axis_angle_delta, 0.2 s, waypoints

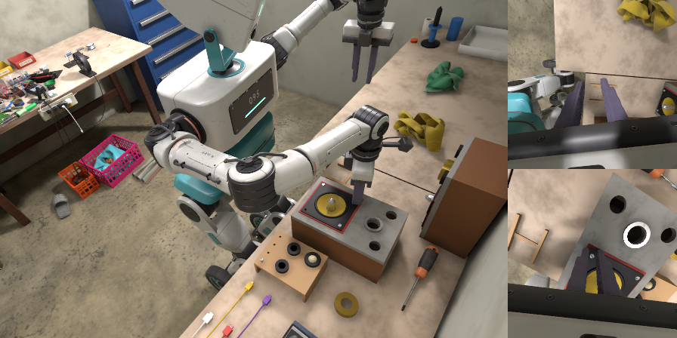R 464 -12 140, 0 0 -100, 29 -96 0, 15. L 335 310 297, 0 0 -100, 99 12 0, 31. Base. Camera 607 -576 853, -46 52 -72, 82 55 -12

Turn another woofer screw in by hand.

right position: 0.0 0.0 0.1; rotation: -0.02 -0.01 1.00 28.0
left position: 0.0 -0.1 0.0; rotation: -0.17 -0.40 -0.90 0.9
base: 0.0 0.0 0.0
